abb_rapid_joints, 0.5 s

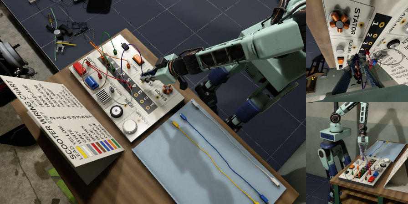R joints -38 48 -49 129 1 -7 60, 502 -172 97, 38 -51 -77, 80 60 0, 13. Torso joints 403. Base. Camera 729 269 945, -21 -35 -91, -87 50 1
MoveAbsJ [-38.4,47.5,-49.1,128.8,0.7,-6.7,60.0], vmax, fine, tool0;
g_MoveTo 13.0;
Set_torso [402.6];
Set_base [0.0,0.0,0.0];

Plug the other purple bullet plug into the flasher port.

MoveAbsJ [-37.5,49.6,-47.7,128.4,1.6,-8.2,60.6], vmax, fine, tool0;
g_MoveTo 0.4;
Set_base [0.0,-0.1,0.0];
